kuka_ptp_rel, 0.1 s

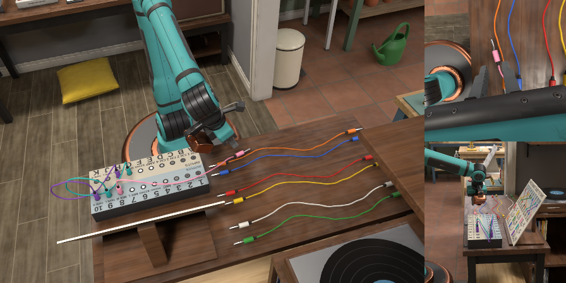R joints -25 -16 125 25 75 79, 392 257 887, -20 36 -91, 87 49 0, 25. Camera 1148 280 1726, -67 -7 -74, -5 100 -6

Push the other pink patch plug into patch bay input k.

PTP_REL {A1 -0.40, A2 0.27, A3 0.55, A4 0.08, A5 -0.66, A6 -0.43}
